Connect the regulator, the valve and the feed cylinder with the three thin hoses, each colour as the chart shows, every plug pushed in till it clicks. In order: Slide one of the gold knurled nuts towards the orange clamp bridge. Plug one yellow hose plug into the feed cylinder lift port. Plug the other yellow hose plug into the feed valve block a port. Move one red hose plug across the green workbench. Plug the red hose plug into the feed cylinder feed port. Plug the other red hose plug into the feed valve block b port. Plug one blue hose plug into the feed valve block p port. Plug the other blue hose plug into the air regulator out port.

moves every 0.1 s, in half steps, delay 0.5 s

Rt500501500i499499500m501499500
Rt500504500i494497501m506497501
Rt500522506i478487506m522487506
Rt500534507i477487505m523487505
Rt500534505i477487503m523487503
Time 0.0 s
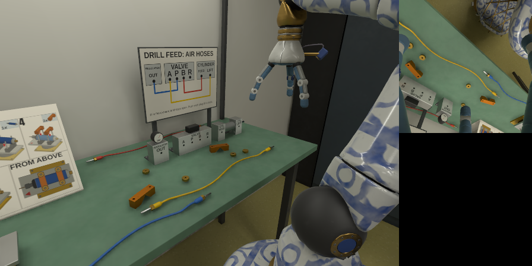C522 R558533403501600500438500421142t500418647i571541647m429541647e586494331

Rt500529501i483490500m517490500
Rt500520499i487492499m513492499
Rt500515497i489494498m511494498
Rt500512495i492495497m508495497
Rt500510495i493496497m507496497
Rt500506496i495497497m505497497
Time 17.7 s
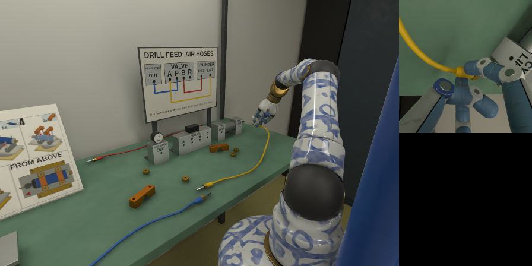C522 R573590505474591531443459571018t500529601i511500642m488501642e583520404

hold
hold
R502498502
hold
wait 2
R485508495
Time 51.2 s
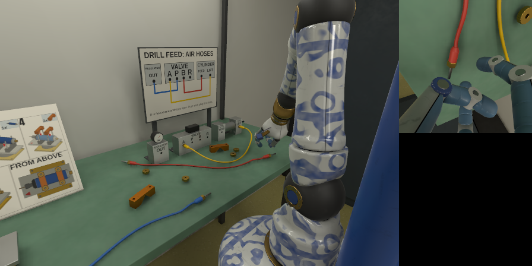C522 R567593448497590544495456590036t500528602i521512647m479512646e553487358

R489498498498580500500
R489500498498576500500
R492500499498552500500
R496502499498522500500
hold
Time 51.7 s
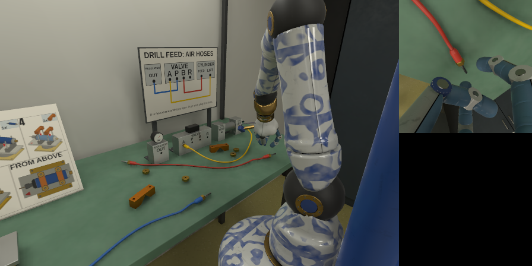C522 R565592447524591534553458574036t500528602i521512647m479512646e539488360

R500500500500500500500
hold
R507516503500504500500
R511538504500508500500
R509546505500508500500
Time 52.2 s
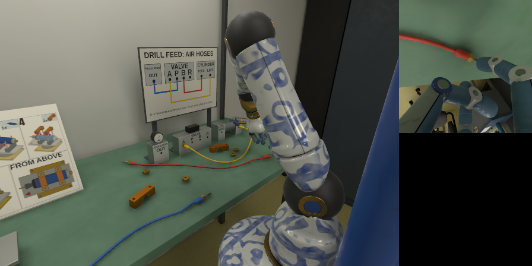C522 R564592446537591517583459538036t500528602i521512647m479512646e522495366

R504542501
R502534500
R500526500
R500514500
hold
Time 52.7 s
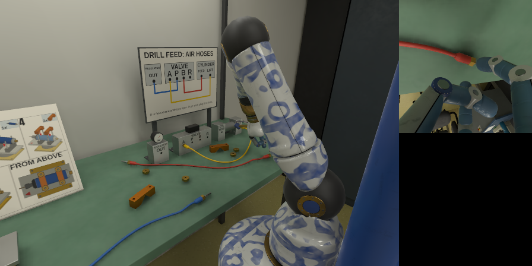C522 R565597447538591515585459534036t500528602i521512647m479512646e520497369

hold
hold
R500500500500502500500i491494501m509495501
Ri481489491m518489491
Ri481489490m519489490
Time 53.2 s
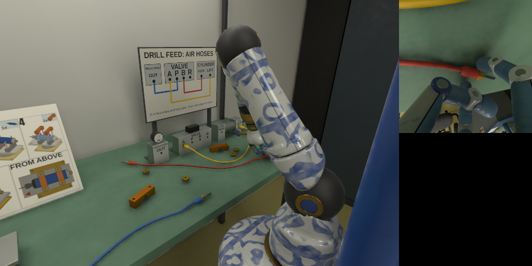C522 R565604447538591515585459534036t500528602i521512647m479512646e518501374

Ri481489488m519489488
Ri481492487m520493487
Ri479496487m521496487
Ri479499487
Rm520498488
hold
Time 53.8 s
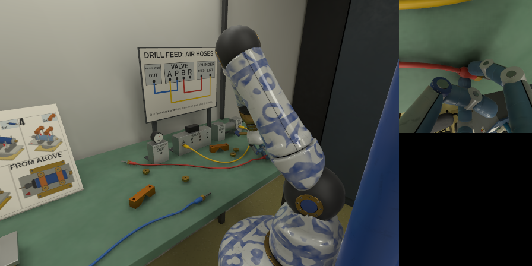C522 R565604447538591515585459533019t500528602i512504643m488504643e518501374

Ri479499488
hold
hold
R505464503502492500500
R509428506502482498500
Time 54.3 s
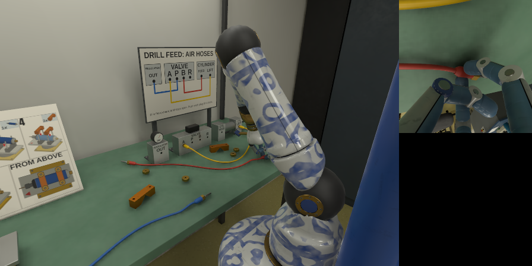C522 R565604447538591515585459533018t500528602i511500642m489501642e518501374

R517408513503466495500
R524408522505452493500
R531414525506444491500
R533422525506440491500
R531426527509440492500
R533428527509440494500
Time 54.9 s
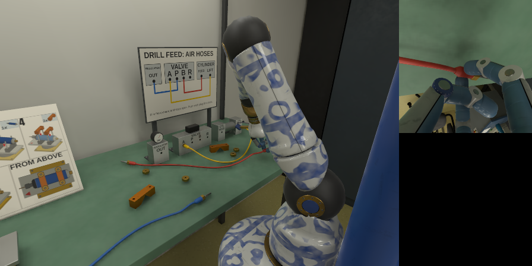C522 R566594448537591519582458540018t500528602i511500642m489501642e521497370

R531432527509442494500
R525436528510442496500
R513448526508440497500
R498460525504440499500
R476480525502440500500
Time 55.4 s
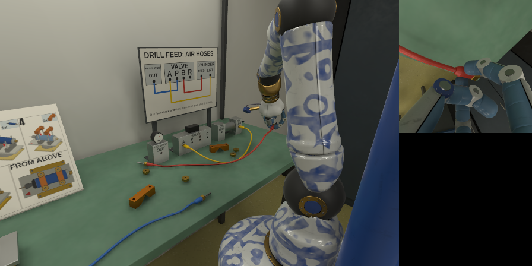C522 R574573455527587542549450572018t500528602i511500642m489501642e543487356

R456496524500438500500
R441510523496438499500
R431520522493438497500
R423530524493440497500
R420540528491442497500
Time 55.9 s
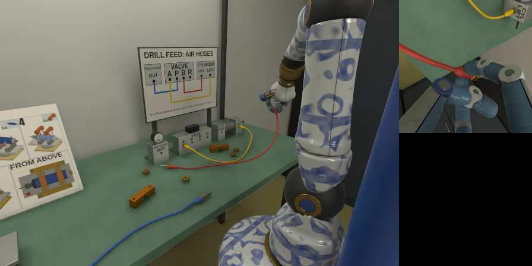C522 R575559463499584555500445584018t500528602i511500642m489501642e553486353

R426562543491454495500
R437584558491470494500
R454594563491486494500
R468594560493496495500e464560585
R480580550497500496500
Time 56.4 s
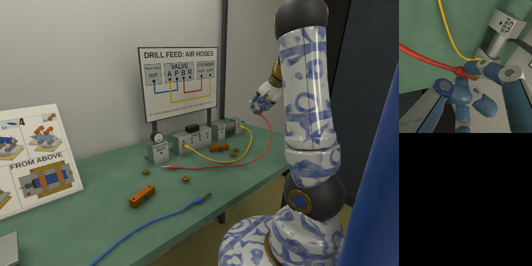C522 R559563468476586544459450576018t500528602i511500642m489501642e546489365

R486560537
R495532519
R499512506500500500500
hold
hold
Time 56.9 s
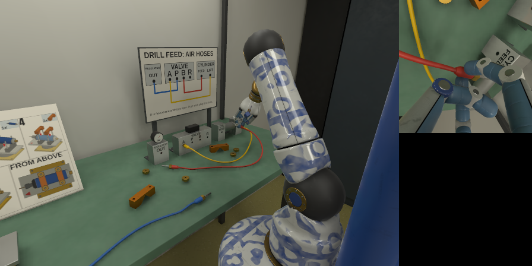C522 R546585483473591532443458570018t500528602i511500642m489501642e536502388

R487508494
R474516488
R465520488500502498500
R466518492
R469514497498500498500
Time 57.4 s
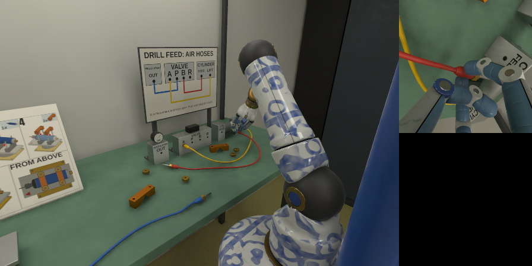C522 R545591487473591532442459570018t500528602i511500642m489501642e535507395

R478508504
R489504504
hold
hold
hold
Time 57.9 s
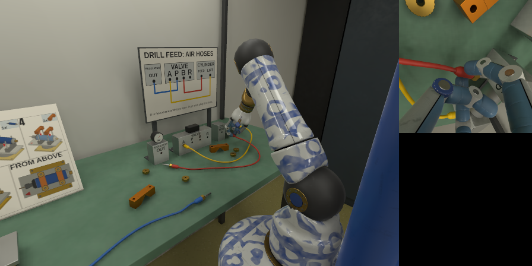C522 R537595485474591531442459571018t500528602i511500642m489501642e531507393

R497498505
R494498509
R494498509498500498500
R495496507495500497500
R495494505495500495500
R493496507
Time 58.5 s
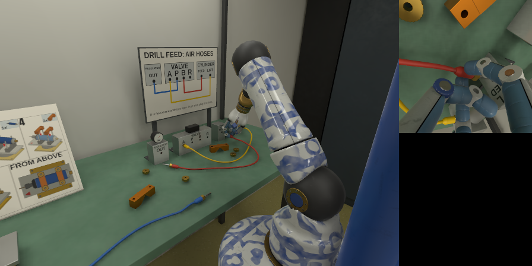C522 R536596485475592531442460571018t500528602i511500642m489501642e530508393

R490498512512500510500
R488498514527500524500
R487496517522500519500
R481496520
R476498525502500500500
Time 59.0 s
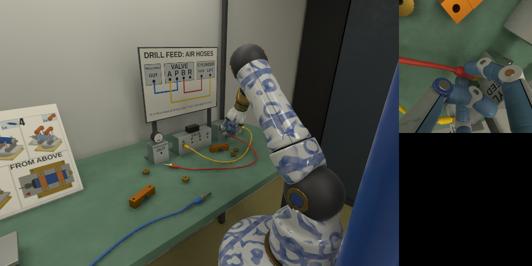C522 R534595487477593529441463572018t500528602i511500642m489501642e529510395

R480498524500500500500
R478500524500500500500e484520513
R479500522
R479500522
R481502520
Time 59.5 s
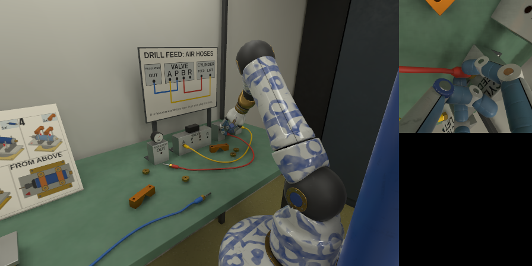C522 R531595491468586539446449567019t500528602i511497641m488497641e533508394

R486500513
R491500508
R500500498
R508500486t500500499
R513500481
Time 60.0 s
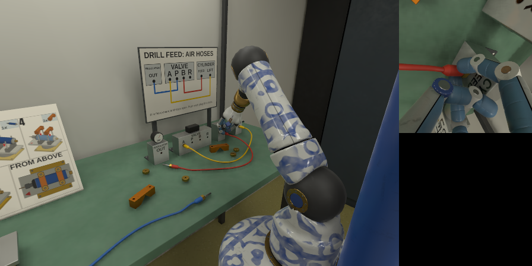C522 R528594495469587539445450567022t500528602i511491638m488491638e530511397

R515500481
R510498486
hold
hold
hold
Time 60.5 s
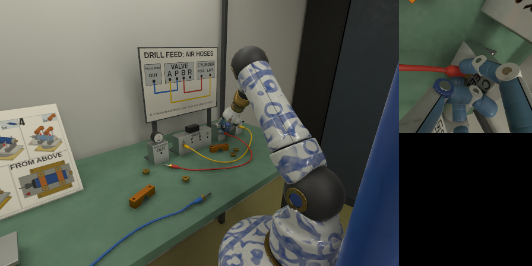C522 R529595494468586539445450567018t500528602i511497641m488498641e531509396

R505498495t500500501i498501497m503501497
Ri509505498m491505498
Ri509505498
Rt500500499i510504498m490503498
Ri510506503m492505503
Ri505504504m497504504
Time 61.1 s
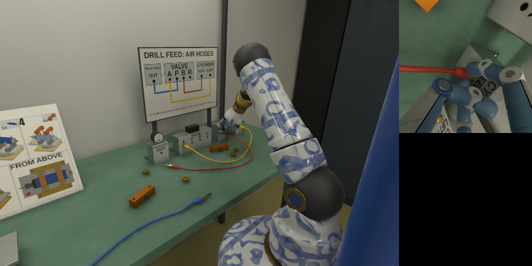C522 R530595492468586539445449567019t500528601i510503643m487504643e531509395

Ri501503504m501503504
Rt500500501i499501503m502501503
Ri498500502
Rt500500501
Ri499500501
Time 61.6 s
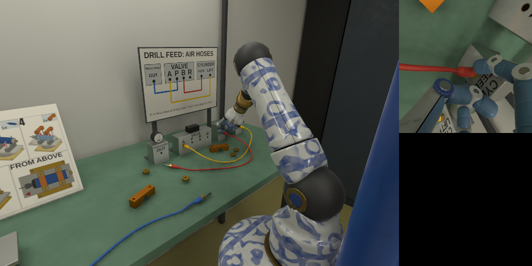C522 R530594492468586539446450567033t500528601i520509641m478509641e532508395

hold
R502494498m501501500
R508468486
R509440470
R490430443498492498500
R460438422497482496500
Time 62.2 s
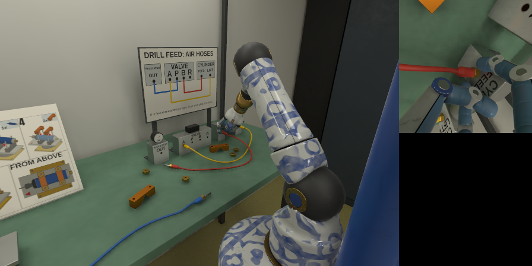C522 R530595492468586539445450567036t500528602i522512646m478512646e532508395

R431464411495476497500e495458426
R413488410495474497500e491468435
R403502411495470495500e492476445
R403504409495468495500
R403506411495468495500
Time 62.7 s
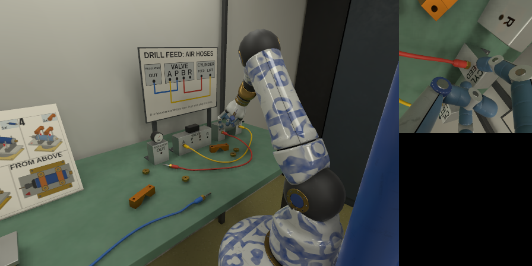C522 R528582481467587537441450564036t500528602i521512647m479513646e533499383

R403506411495466497500
R403506411495468497500
R405506411495470495500
R408514417497474494500
R418524425497478496500
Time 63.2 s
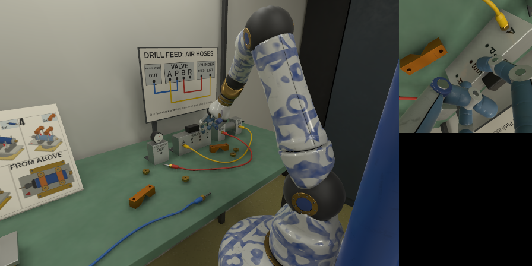C522 R506581460462589526427454550036t500528602i521512647m479513646e532493370

R444540445498484498500e475506494
R468548471498490500500e472510503
R488534490
hold
hold
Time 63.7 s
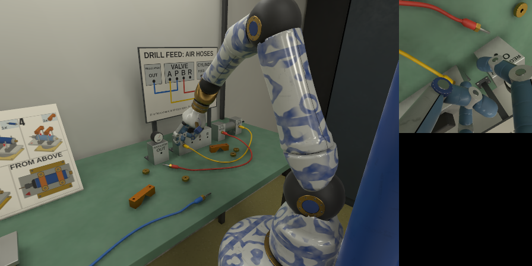C522 R481584437461591514414459530036t500528602i521512647m479513646e532490361

hold
R508522499
R513542496502502500500
R511550496
R506544497
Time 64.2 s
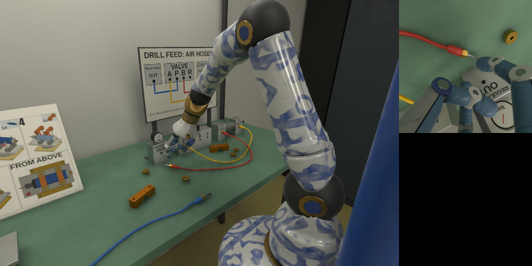C522 R475591431461591511412459525036t500528602i521512647m479513646e527492361

R502536500
R500526500
R500512500
hold
hold
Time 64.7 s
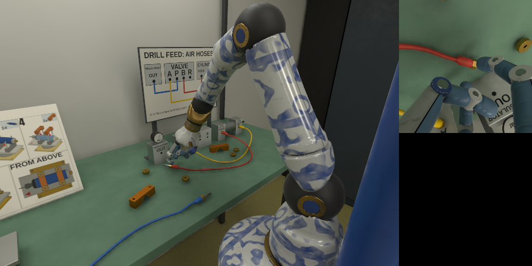C522 R476601431461591512412459525036t500528602i521512647m479513646e525494363

R500500500i492495500m509495500
Ri483490494m517490493
Ri481489490m518489490
Ri481489488m518489488
Ri481492487m519491487
Ri479496487m520494487
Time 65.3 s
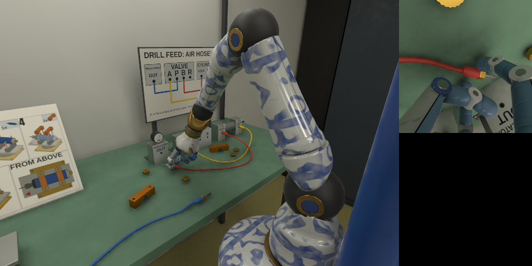C522 R476604431461591512412459525036t500528602i521512647m479513646e524494365

Ri477499486
hold
Rt500500499i478500487m520497488
hold
hold
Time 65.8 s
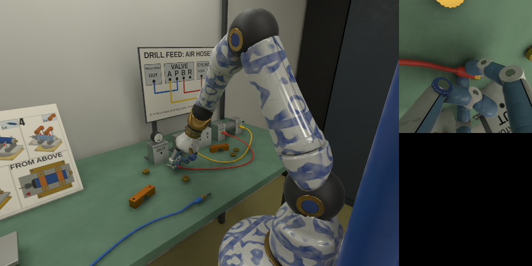C522 R476604431461591512412459525018t500528602i511500642m489501642e524495365

hold
hold
hold
hold
R509466503498504500500
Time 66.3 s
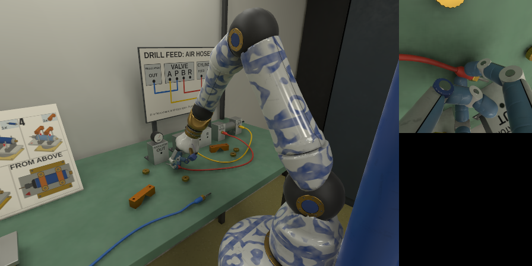C522 R476604431461591512412459525018t500528601i510502641m488499642e524495365

R519432505498510500500
R543410511500522502500
R564408517500536502500
R581414522500544502500
R588424529500550500500
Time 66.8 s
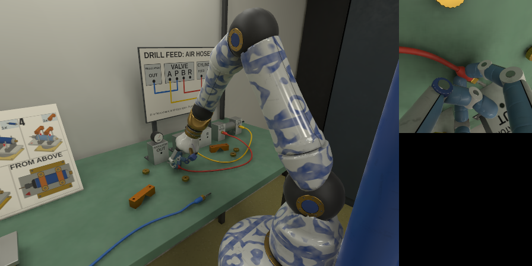C522 R477604431461591512412459526018t500528601i509503641m487499642e525494364

R591444545500550498500
R590464561500548498500
R569492583498536498500
R547514595497522496500
R524524589e424528564
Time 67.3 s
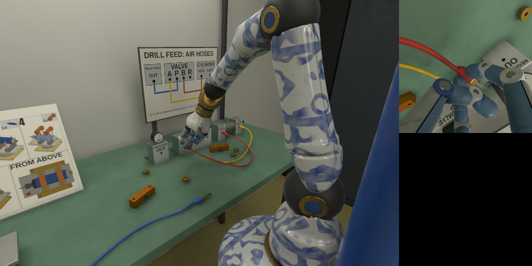C522 R489583434463590521422457545018t500528601i508504641m487498642e539487355

R512520567
R504510536502502500500
R500504512
hold
hold
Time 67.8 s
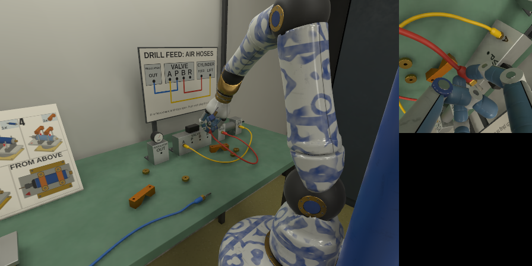C522 R509576452473591531442459570018t500528601i507505641m487498641e539488358

R496516499498492498500
R491534497496482499500
R489546498495474497500
R489548496493472495500
R487548496493474495500
